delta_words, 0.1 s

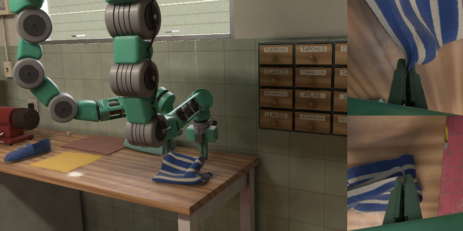R 94 509 1565, 4 99 13, 92 1 -38, 3. L -39 508 1639, 6 99 12, -92 11 -37, 3. Base. Camera 579, -1 20 98, 100 5 0

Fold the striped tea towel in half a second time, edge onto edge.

R left 9 up 27 near 27 tipaway 3 tipright 2 close 3 L left 11 up 29 near 29 tipaway 3 tipright 1 open 2 B500500500
